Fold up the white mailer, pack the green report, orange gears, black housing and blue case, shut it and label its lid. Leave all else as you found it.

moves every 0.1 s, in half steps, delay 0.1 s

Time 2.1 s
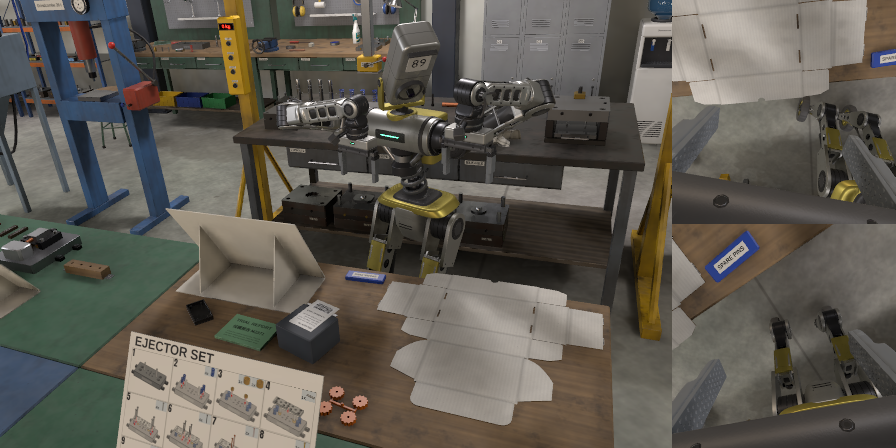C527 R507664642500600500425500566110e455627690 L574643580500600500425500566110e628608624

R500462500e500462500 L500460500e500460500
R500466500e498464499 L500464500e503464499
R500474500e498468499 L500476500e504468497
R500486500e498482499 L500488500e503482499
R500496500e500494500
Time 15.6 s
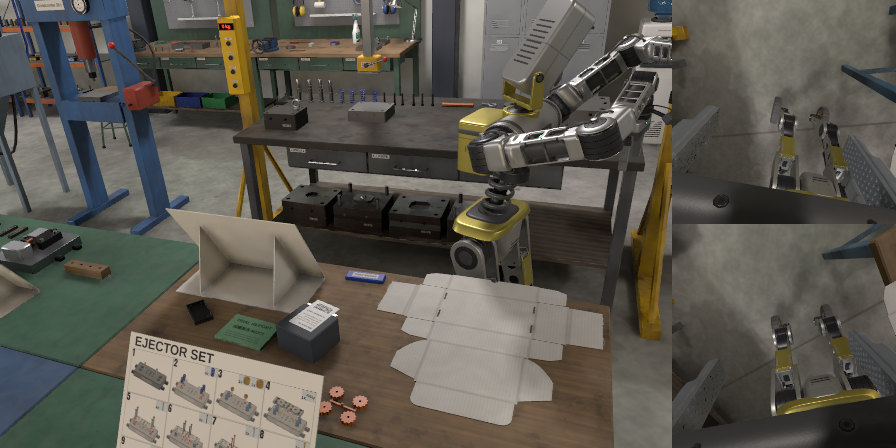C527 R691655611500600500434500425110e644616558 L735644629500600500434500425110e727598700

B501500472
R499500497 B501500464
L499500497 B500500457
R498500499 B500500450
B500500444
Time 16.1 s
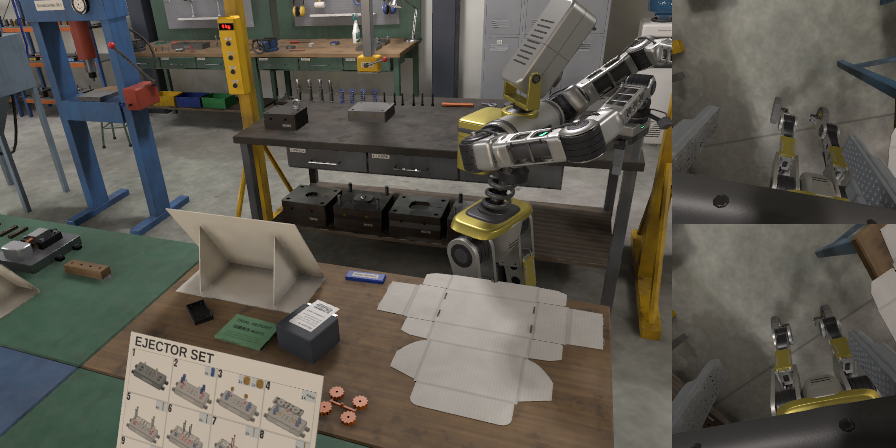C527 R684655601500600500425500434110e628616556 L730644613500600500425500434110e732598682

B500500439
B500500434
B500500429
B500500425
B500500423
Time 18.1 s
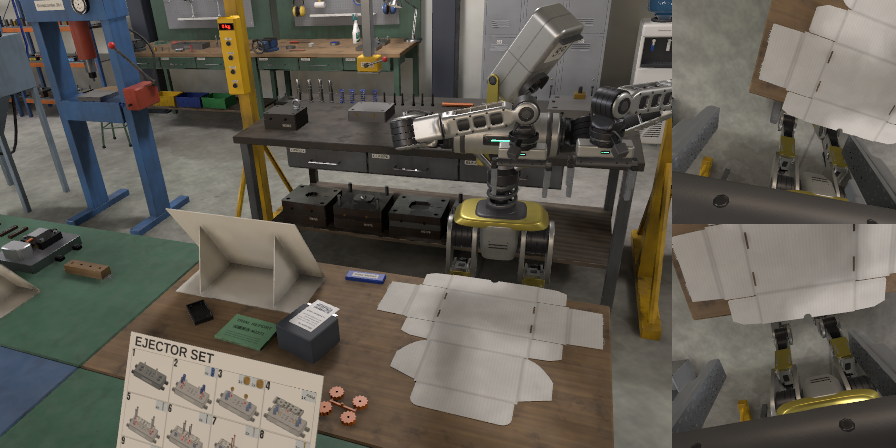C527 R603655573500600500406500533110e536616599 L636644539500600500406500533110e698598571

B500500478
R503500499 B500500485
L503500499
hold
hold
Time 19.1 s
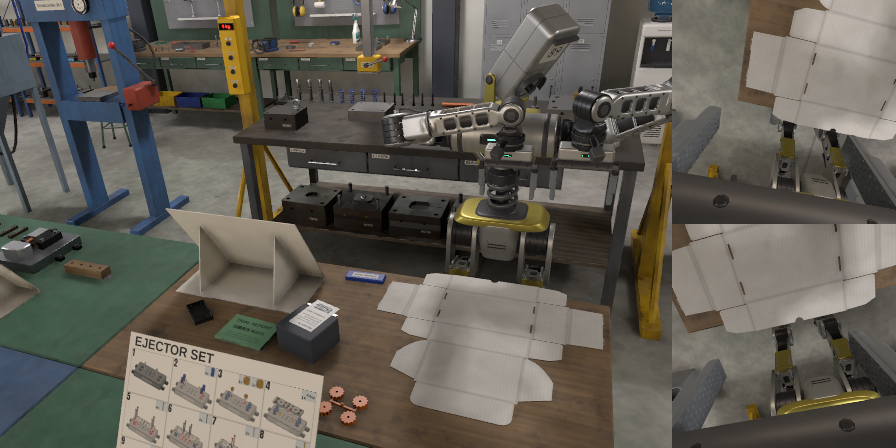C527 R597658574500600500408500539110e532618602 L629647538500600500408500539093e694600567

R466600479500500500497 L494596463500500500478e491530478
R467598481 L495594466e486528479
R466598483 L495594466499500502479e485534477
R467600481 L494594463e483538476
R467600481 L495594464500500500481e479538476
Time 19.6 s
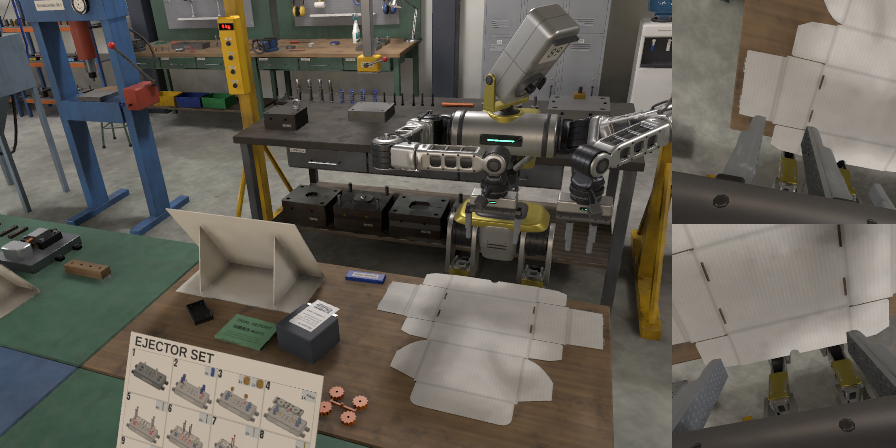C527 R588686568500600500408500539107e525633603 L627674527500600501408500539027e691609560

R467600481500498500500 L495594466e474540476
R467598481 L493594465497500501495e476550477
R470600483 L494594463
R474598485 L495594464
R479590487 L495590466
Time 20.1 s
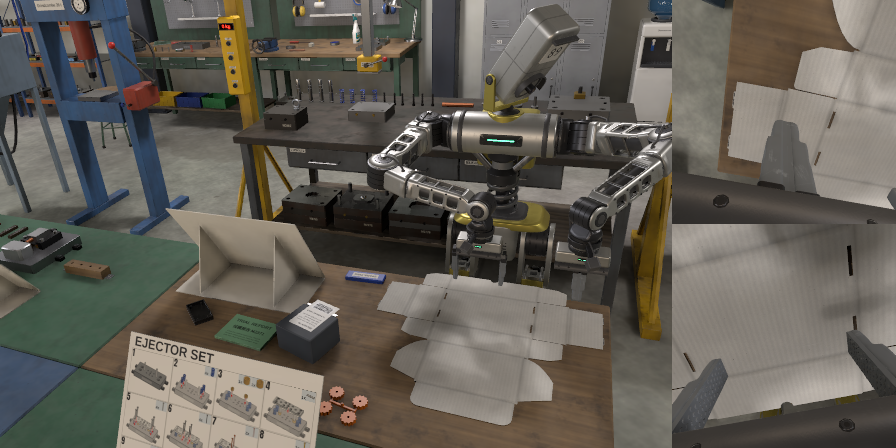C527 R578717562500600501408500538107e522650606 L626703517500600500408500539000e682625552

R487580491 L495586469
R494566495 L496574473
R496550498 L496560478
R498526499 L498532486
L500510496
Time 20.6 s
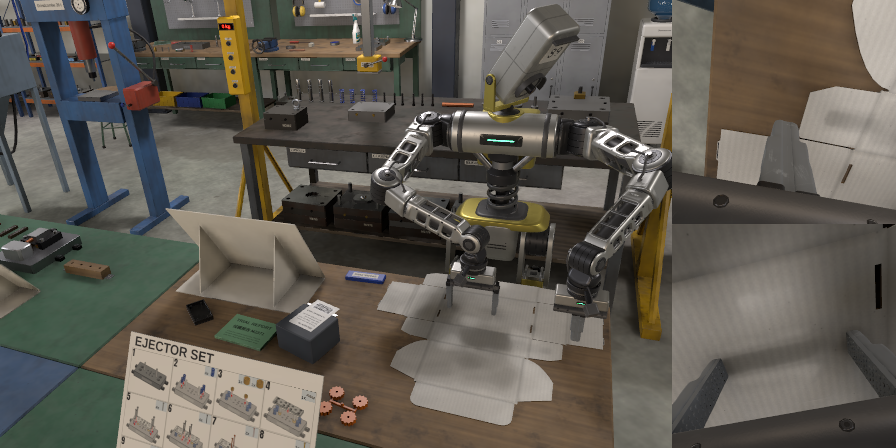C527 R576733561500600500408500538107e524657606 L625723509500600500408500539000e675637550

L499502497
L499502497
L499504497
L498526499
Re502506501 L496548503e492534498
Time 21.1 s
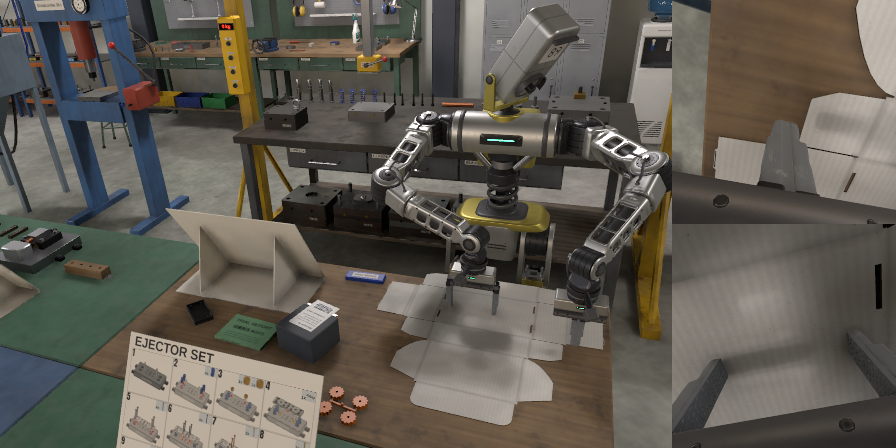C527 R576733561500600500408500538107e524657606 L625726509500600499408500539000e674638550

L496550503e491534500
L495538502e489524499
L487522503e487516498
L484510505
L482502504
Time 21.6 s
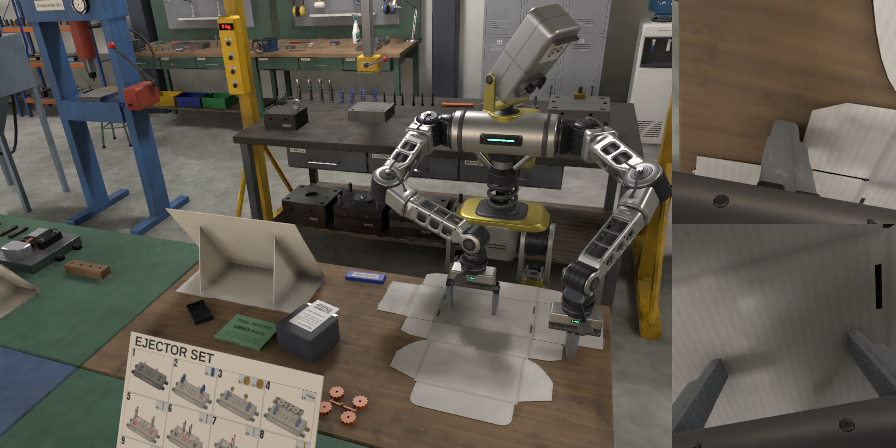C527 R576733561500600500408500538107e524657606 L622734511500600499408500539000e672644549

L489500504
L493484501
L491468500
L487462503
L482462504
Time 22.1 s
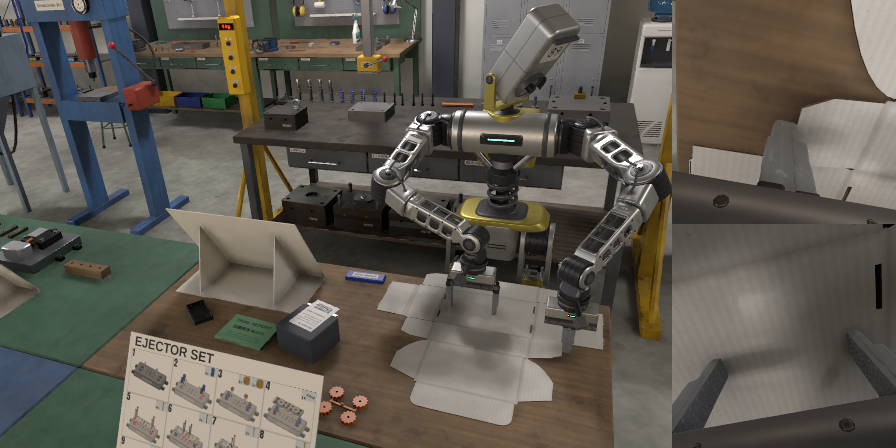C527 R576733561500600500408500538107e524657606 L621728511500600499408501539000e672641549

L479464507
L473466509
L470470510502500501500
L464474513
L451484518504500506500
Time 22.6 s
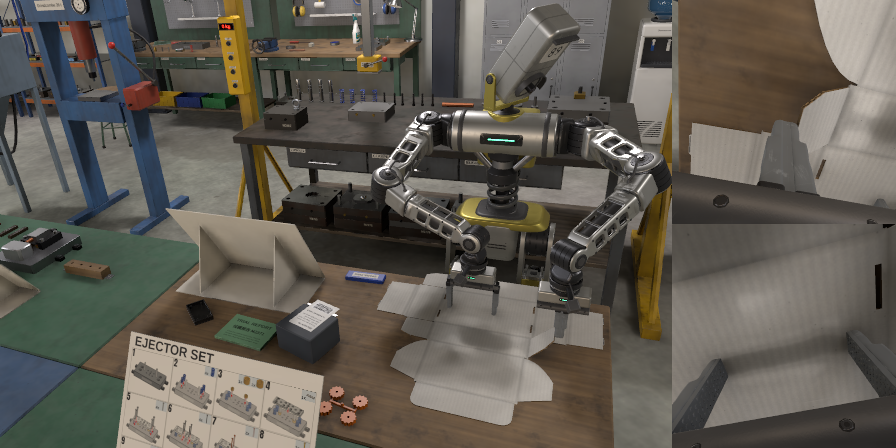C527 R576733561500600500408500538107e524657606 L616720514501600499408501538000e671637549

L437494524506500514500
L433508527508500520500
L434516525511500523500e487522500
L439528523513500527500e493532501
L445540520513500529500e499544502
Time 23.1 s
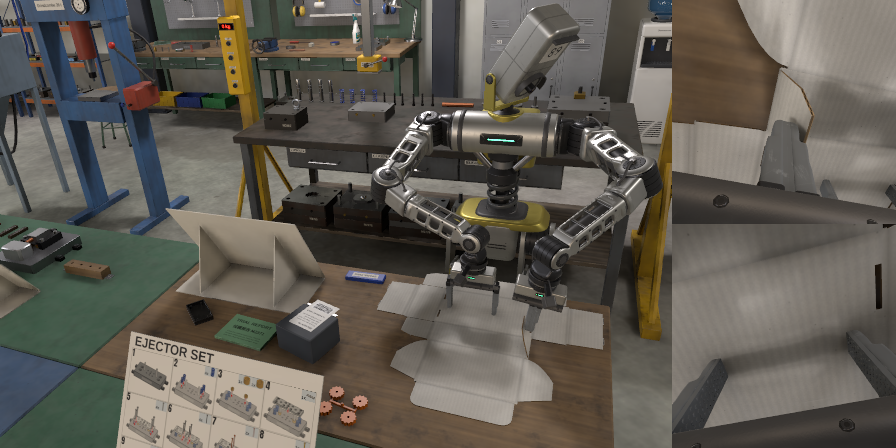C527 R576733561500600500408500538107e524657606 L598721521482598507409480538000e666641549

L456552516511500528500e496548503
L465556512510500525500e497552505
L481536506506500514500
L495514502
hold
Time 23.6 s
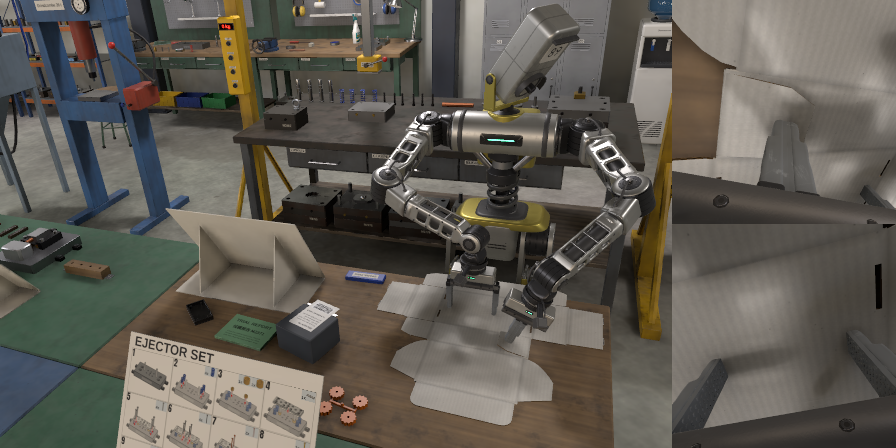C527 R576733561500600500408500538107e524657606 L590731524466593514414463536000e665650550

hold
hold
L499504497
L498504495
hold
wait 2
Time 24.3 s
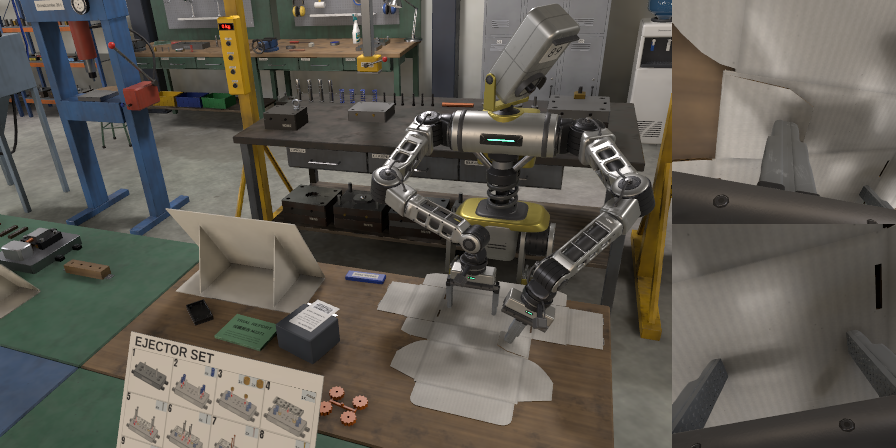C527 R576733561500600500408500538107e524657606 L590731524466593514414463536000e665651550

L513462493498500495500
L526422488496500489500
L536406491494500486500
L544416502494500486500
L561448521494500486500
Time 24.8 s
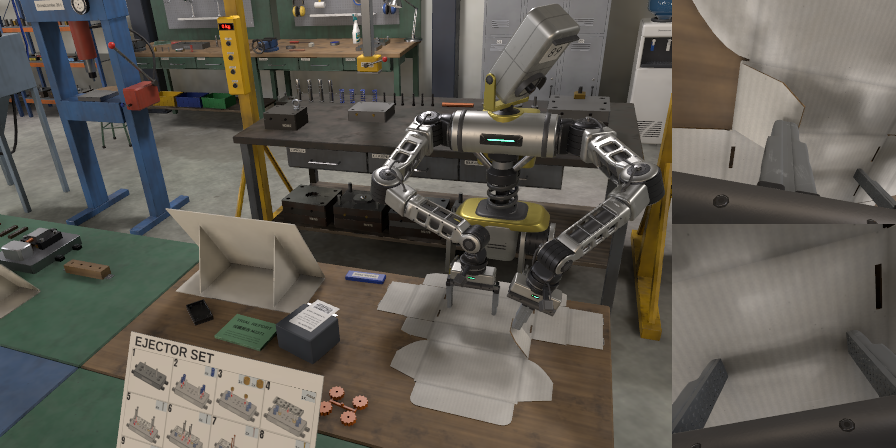C527 R576733561500600500408500538107e524657606 L595717523472595511412470537000e670641549

L576482545496500485500e562458511
L581506556496500485500
L579520557496500487500
L575532560496500487500
L573538561495500484500
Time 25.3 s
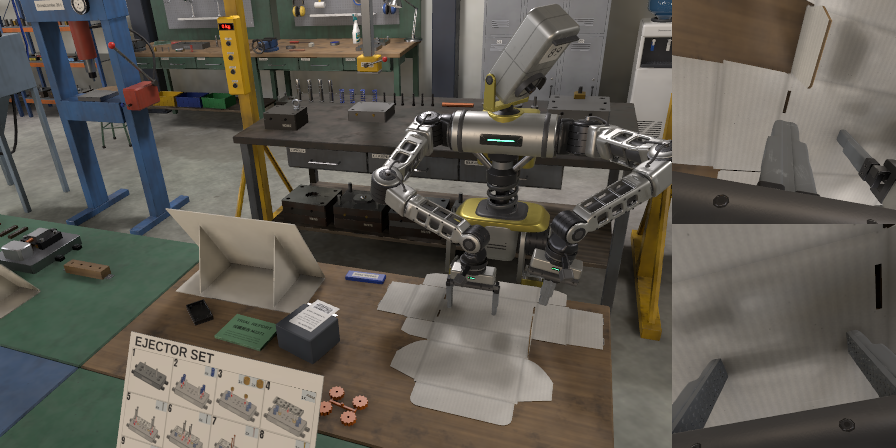C527 R576733561500600500408500538107e524657606 L617713537486599505409485538000e689631553

L573540561495500484500
L572542558496500487500e547516517
L572542558497500487500e552538521
L572540558498500490500e554540527
L562540551e553534529
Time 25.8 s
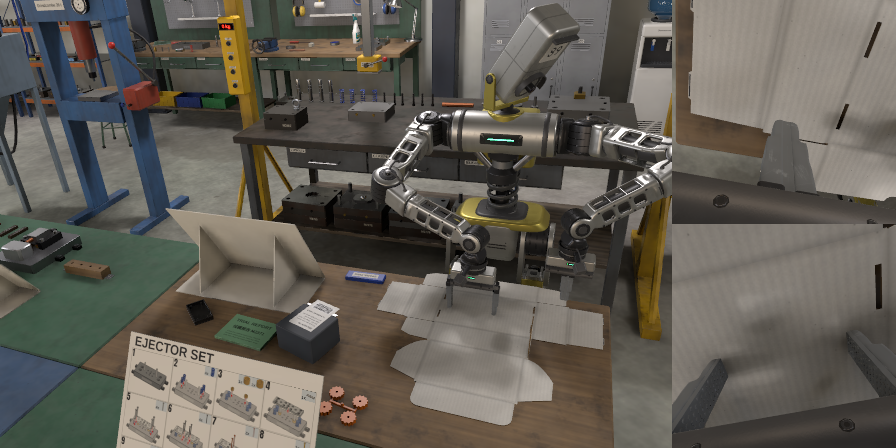C527 R576733561500600500408500538107e524657606 L635722552498600500408498538000e700635558

Re504508502 L548542542e544536529
L529544528e523530516
L513540515e503522504
L494526508
L483510507
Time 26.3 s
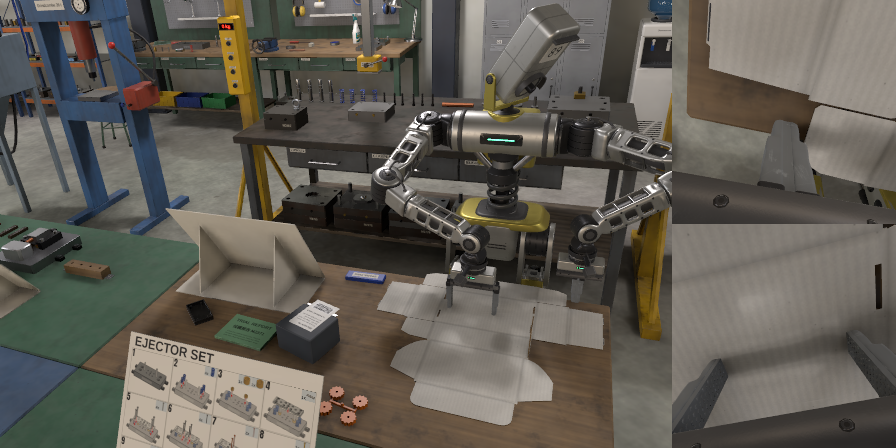C527 R576733561500600500408500538107e524657606 L646733563500600500408500538000e709643563

L482504504
L487502503
L490486502
L491470500
L488462501
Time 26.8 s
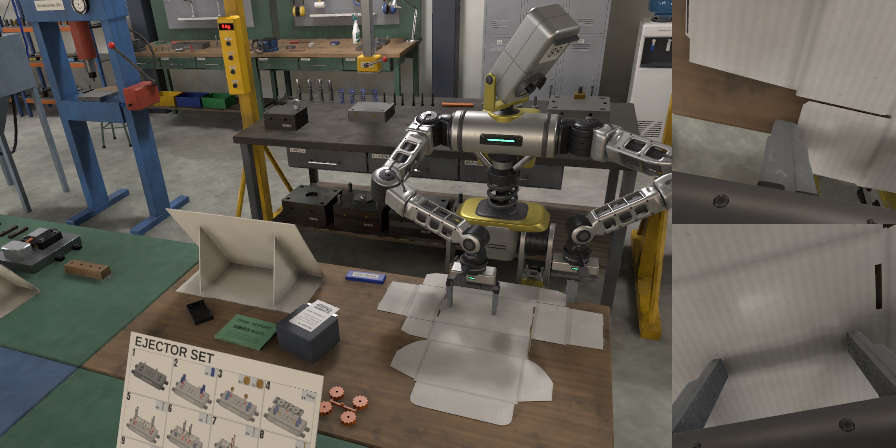C527 R576733561500600500408500538107e524657606 L643733564500600500408500538000e706644561

L483462503
L479464505
L474466507
L470470510
L465474512
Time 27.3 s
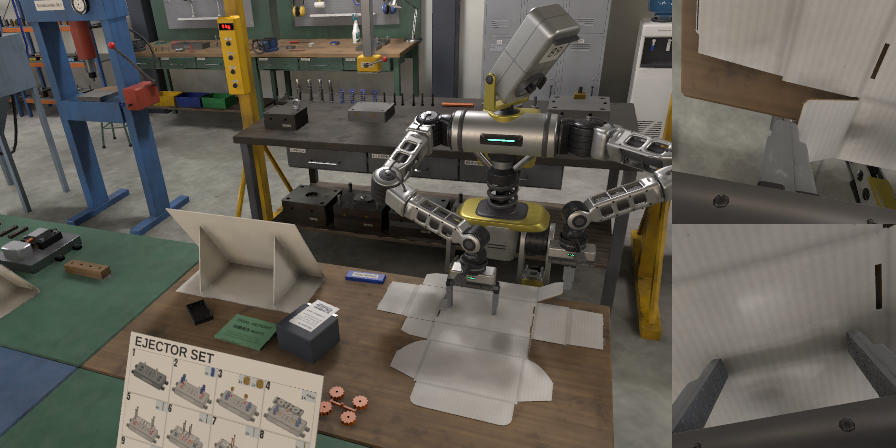C527 R576733561500600500408500538107e524657606 L639722566501600500407501538000e705639560

L451484518504502506500
L435494523504502513500
L427510526509500522500e462510483
L432518524512500526500
L441528524513500529500
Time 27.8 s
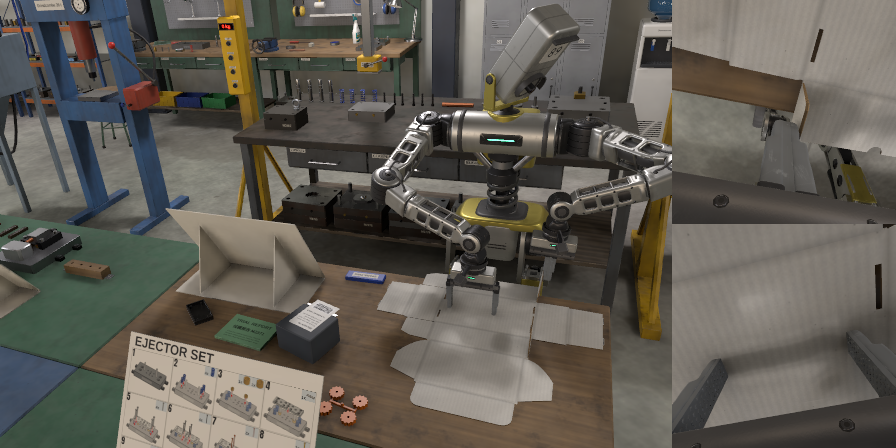C527 R576733561500600500408500538107e524657606 L624719572490599504408489538000e696641556

L447540521513500529500
L454550517511500528500
L465552512510500525500
L481536506506500514500
hold
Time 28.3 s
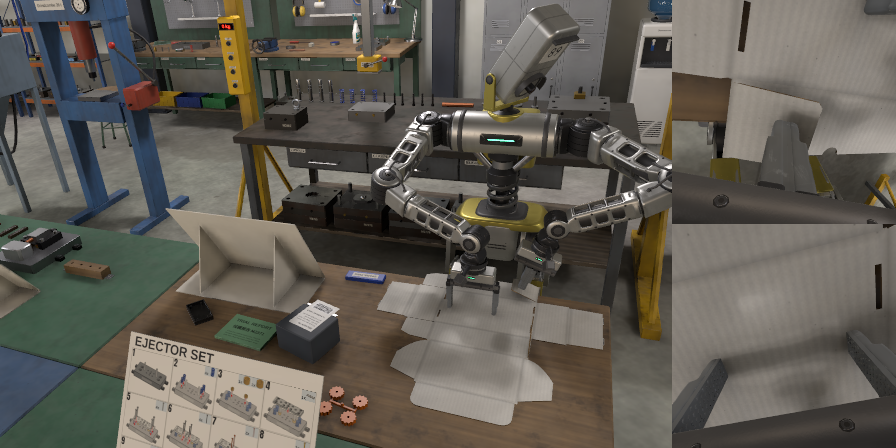C527 R576733561500600500408500538107e524657606 L613731577466593514414463536000e696651556

hold
L507472495496500487500
L516440490489500472500
L520426487486500466500
L521428488487500464500e454440479
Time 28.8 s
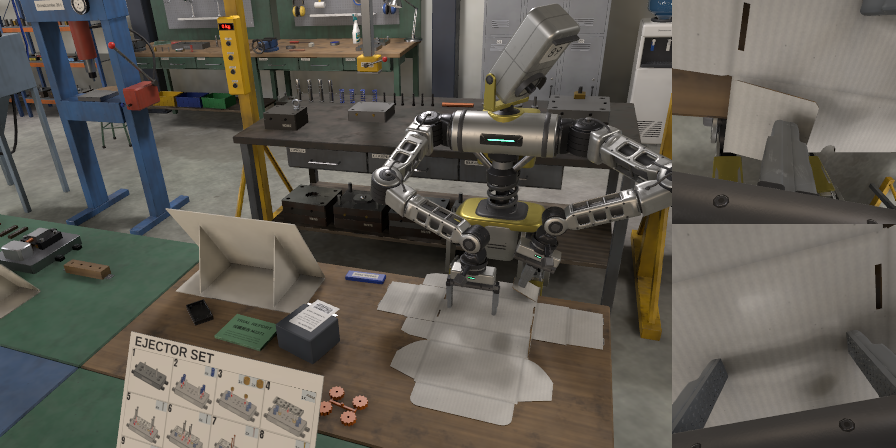C527 R576733561500600500408500538107e524657606 L615723576478597509410476537000e692644554

L521436490487500467500
R492514503 L513448487488502474500
R470488510 L487470462494502486500
R444462519500500500473 L461492438499500493540
R428454506 L447504431499500497540
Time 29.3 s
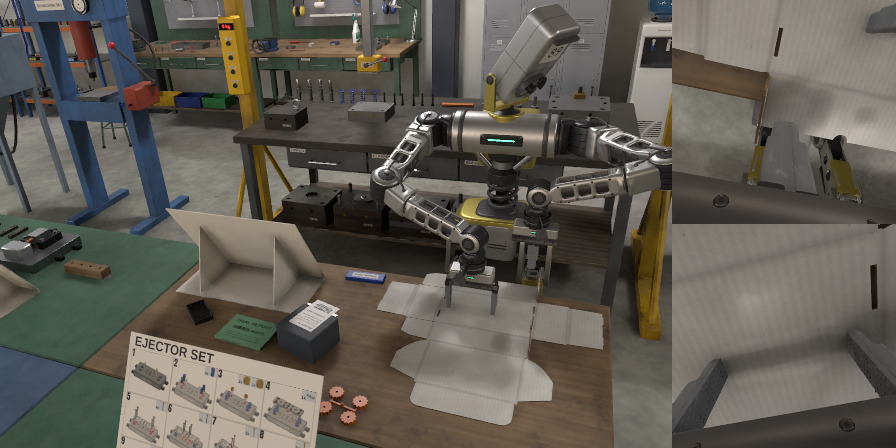C527 R571731562500600500408500538107e518655609 L615710569499600500408499539000e681635551

R416468494500500500460 L444514437500500500540
R409484481500500500473 L444532447500500500540
R407494476500500500463 L443550462500500500540
R407496476 L447562476499500502533
R407496476500500500475 L455570482e448536501
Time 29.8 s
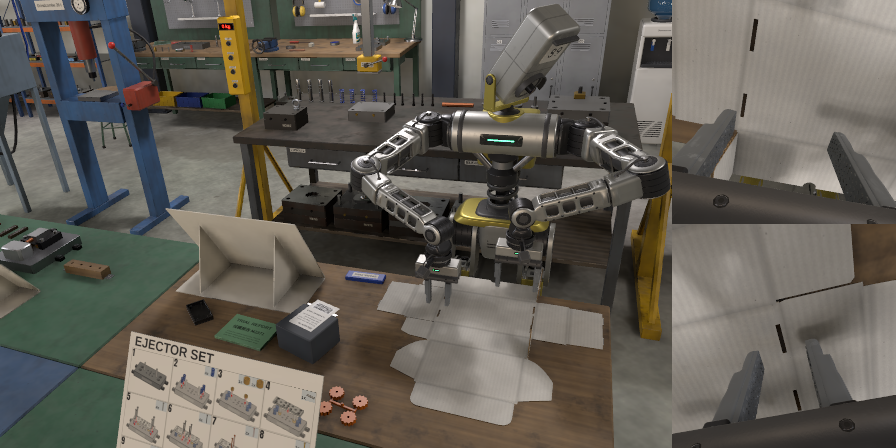C527 R550725559500600500408500538025e510651616 L602716556501600501408500539082e670639549

R411498476 L470570489
R419498478 L485564495
R431498481 L494554499
R443498485 L500542500
R466500492 L502524501
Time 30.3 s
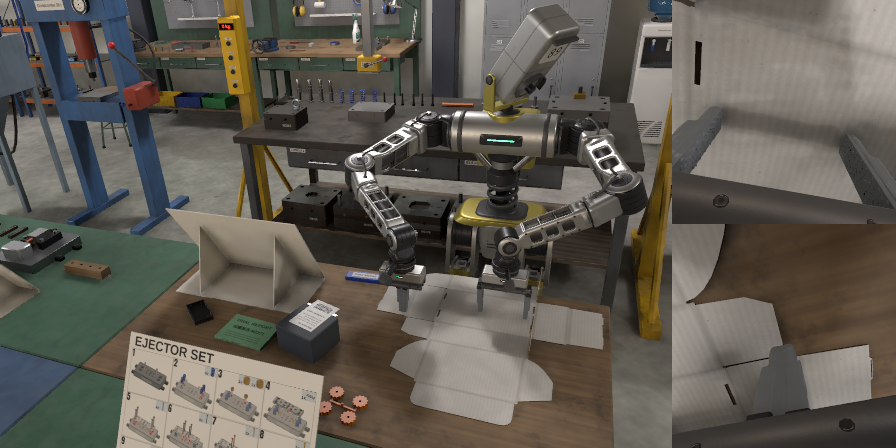C527 R525724553500600500408501538000e507650620 L594733553500600500408500538105e660649550

hold
L502524501
hold
hold
hold
R498502495
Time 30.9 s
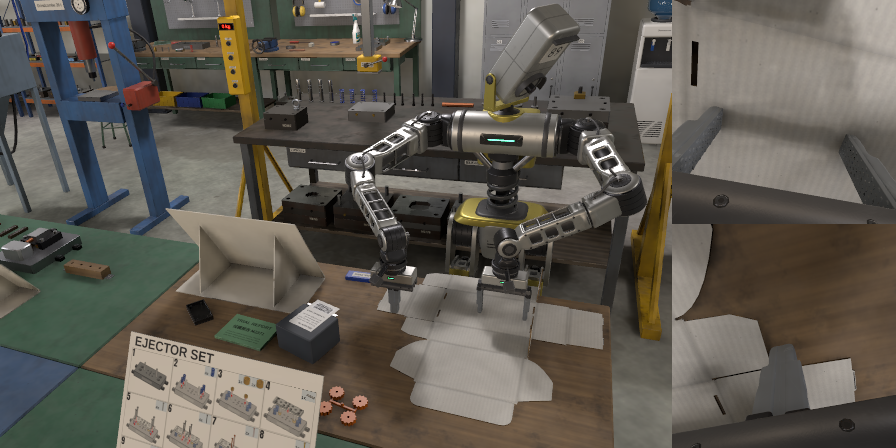C527 R523724552500600500408500538000e507650620 L594733553500600500408500538105e660649550

R499504493
hold
hold
hold
R501526498
R504548497
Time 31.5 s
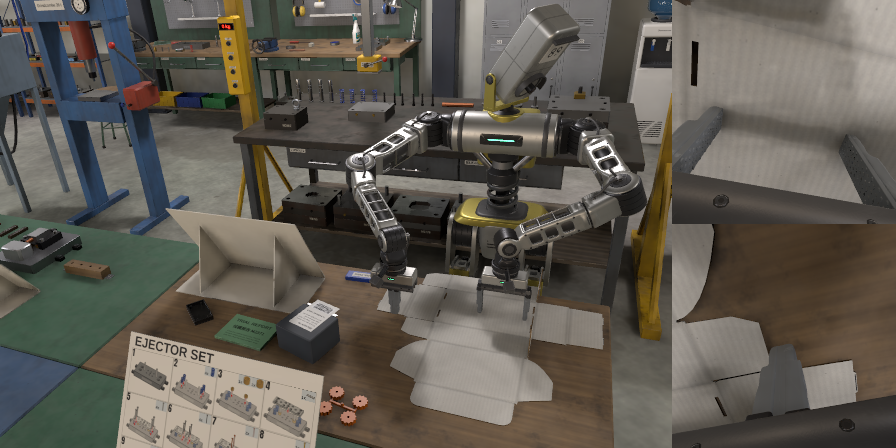C527 R523724552500600500408500538000e507651619 L594733553500600500408500538105e660649550

R504550496
R503538495
R511522492
R516508490
R515502492
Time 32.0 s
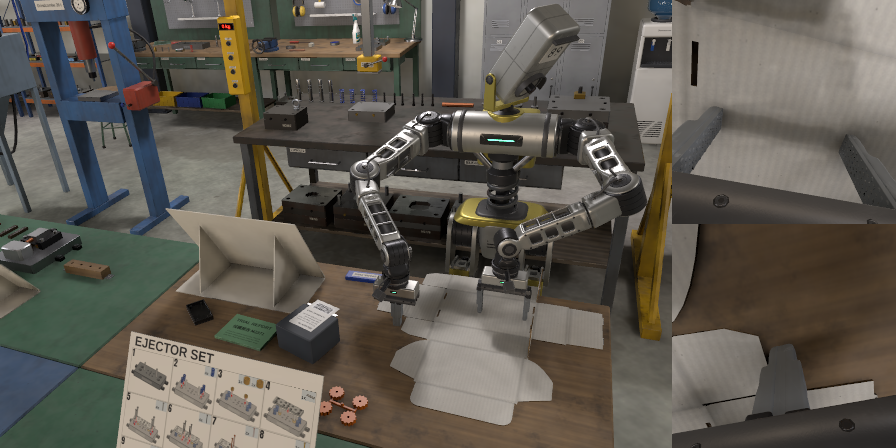C527 R525734551500600500408500538000e510656617 L594733553500600500408500538105e660649550

R510500494
R510486494
R513468493
R518460491
R521462490
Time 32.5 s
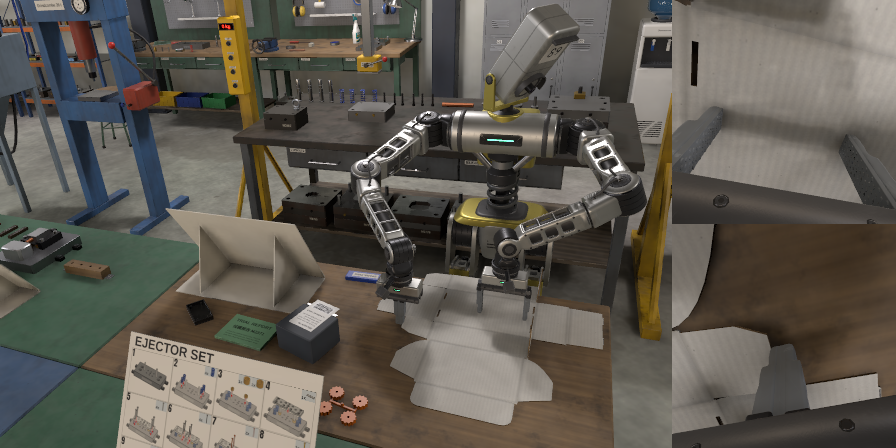C527 R526731550499600500408499539000e510654617 L594733553500600500408500538105e660649550

R526466488
R530470486
R535472484
R538476481
R552486477497498492500
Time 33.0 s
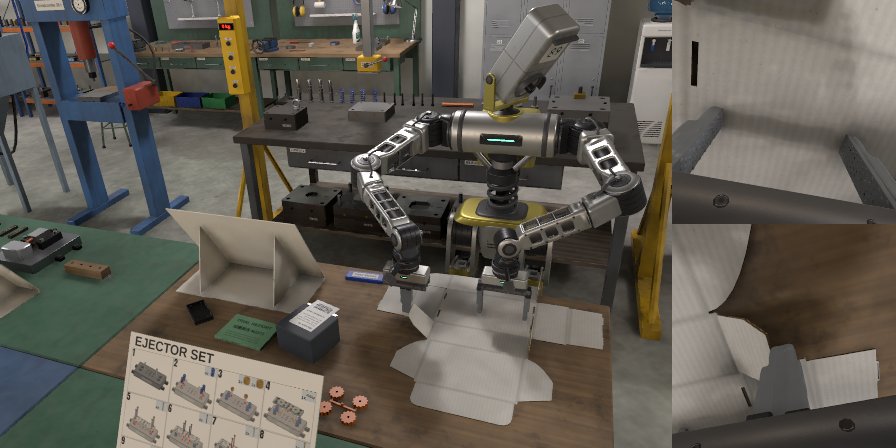C527 R532719548499600500408499539000e512649614 L594733553500600500408500538105e660649550

R563498471496498487500
R564508470492500480500
R563516471490500475500
R558528473489500472500
R553540475487500471500
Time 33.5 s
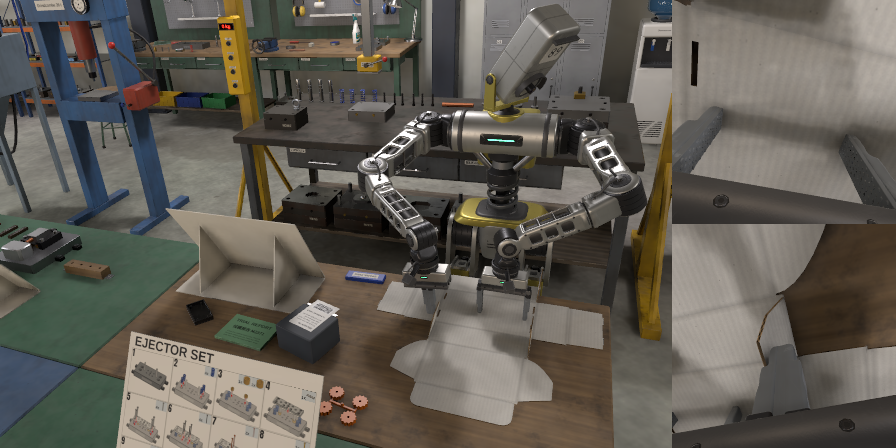C527 R549720541515599494409517537000e516654611 L594733553500600500408500538105e660649550

R544552479489500472500
R533556483490500475500
R519538489494500486500
hold
hold
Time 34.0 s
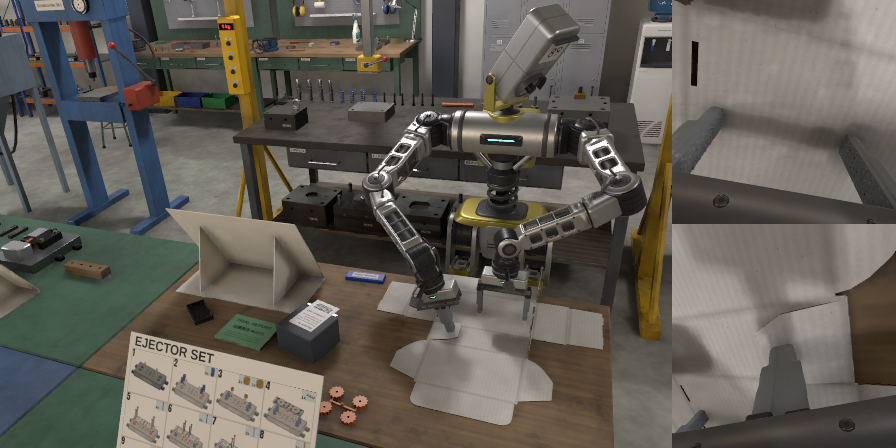C527 R558731537535593486414537535000e519663612 L594733553500600500408500538105e660649550

hold
R487464503502500505500e485468499
R476424508505500512500
R470408516506500514500
R470418530506500514500
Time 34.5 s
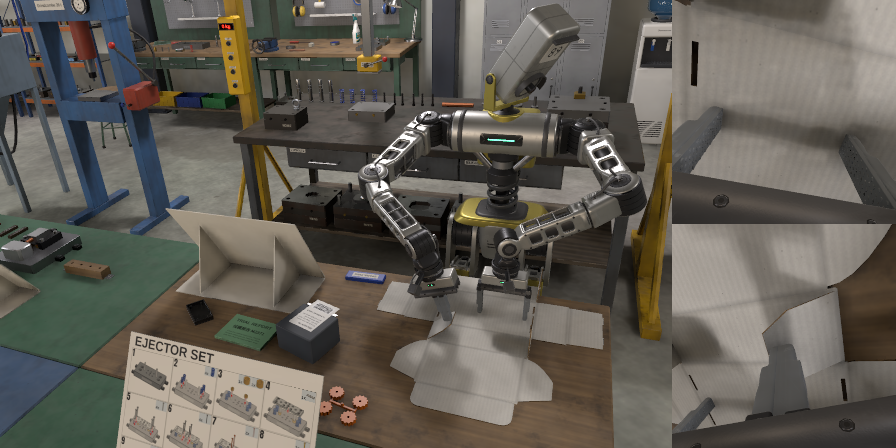C527 R554717540528595488412530536000e514653613 L594733553500600500408500538105e660649550

R473446554507500513500
R476478580509500513500
R468504587508500515500
R455520581506500514500
R441532569507500513500
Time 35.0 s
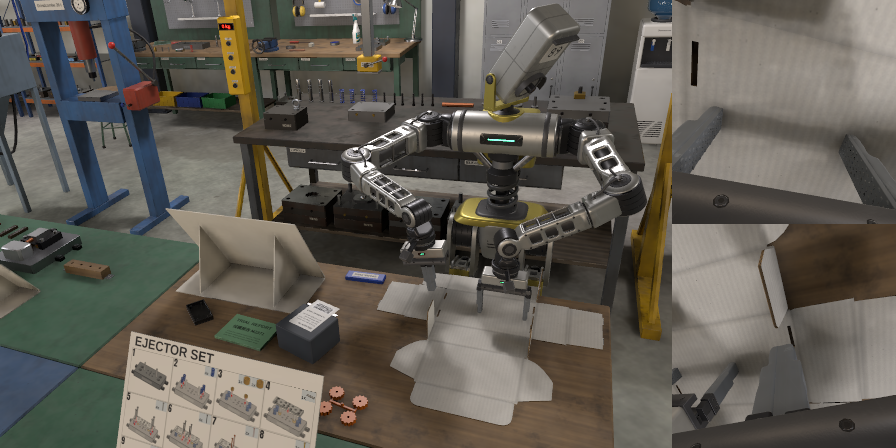C527 R545712560514599493409516538000e502647625 L594733553500600500408500538105e660649550

R429538556509500513500
R425542552509500513500
R424542549507500513500
R422542548505500512500
R426540546504500509500
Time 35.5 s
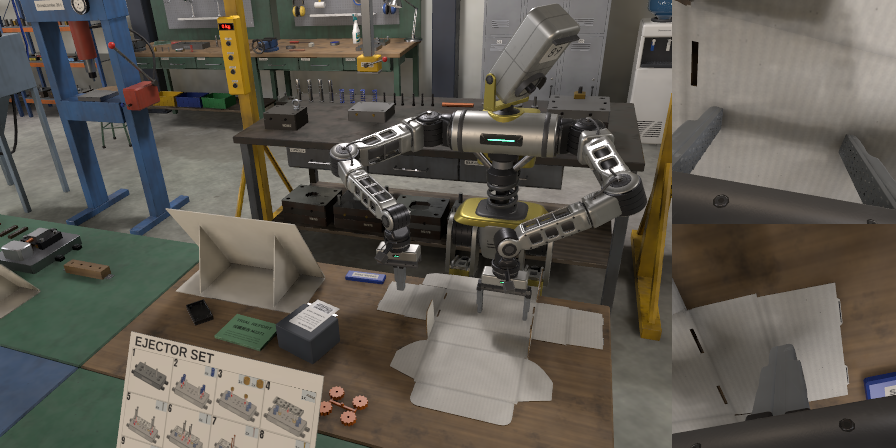C527 R527721573503600499408503538000e496648636 L594733553500600500408500538105e660649550

R437542540
R448542532
R468542520
R487540507
R504526497
